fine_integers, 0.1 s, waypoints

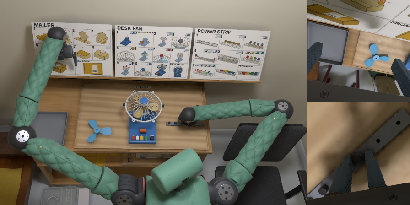R 572 -137 37, 27 -16 -95, -50 -86 0, 21. L 707 585 429, 0 0 -100, 0 -100 0, 110. Camera -361 220 1762, 53 -7 -85, -2 -100 7
57214,-13741,3733,29167,-7881,4639,2118,70664,58492,42923,31397,4,-31,11000

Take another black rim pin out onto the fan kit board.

56578,-12723,6830,29164,-7879,4677,2118,70634,58498,42949,31406,5,-13,11000
